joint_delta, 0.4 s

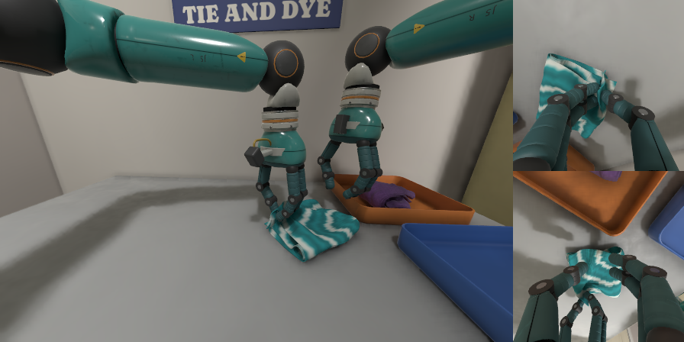R joints 102 54 -78 89 -82 82 22, 530 -127 79, -6 8 -99, -82 -57 1, 30, tips 0 -24 145, 12 23 146, -12 23 147. L joints 100 35 -76 90 -95 83 132, 490 -6 43, 1 -5 -100, 57 82 -3, 1, tips 0 11 147, 12 -7 148, -12 -7 148. Torso joints 428. Base. Head 6 17. Camera 195 9 208, 95 10 -29, 10 -99 0

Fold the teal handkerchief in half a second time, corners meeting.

R502489500482500502494501t500500500i500500500m500500500 L500501501491503500473499t500483492i500513494m500513494 B500500500
